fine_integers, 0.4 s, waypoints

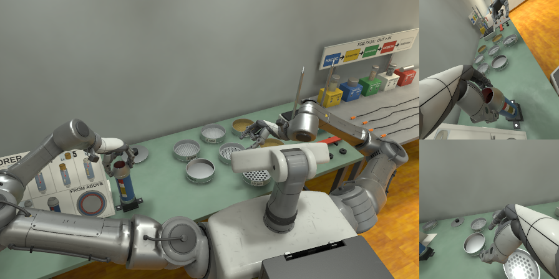R 503 -99 983, 6 74 -68, 100 -7 1, 36, tips 13 15 134, 16 87 135, 7 47 80, -11 43 71. L 505 360 959, 0 1 -100, -53 85 0, 53, tips 13 -15 134, 26 -85 136, 7 -85 136, -11 -44 71. Base. Camera -304 260 1711, 75 -20 -63, -26 -97 1
50330,-9863,98311,-17999,-16815,-7978,3584,1272,1472,13380,1622,8678,13540,676,4675,8006,-1077,4317,7096,50540,36038,95872,-8579,30179,71,5331,1274,-1525,13448,2633,-8471,13604,686,-8482,13610,-1083,-4362,7086,0,0,0

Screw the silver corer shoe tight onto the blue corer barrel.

50283,-9871,98259,-17952,-16887,-7959,3648,1287,1478,13382,1624,8694,13541,677,4722,7968,-1074,4310,7096,50587,36049,95687,4891,31036,133,3655,1593,-5115,12502,2359,-6705,13236,578,-6806,13044,-1083,-4362,6786,26,-9,-8
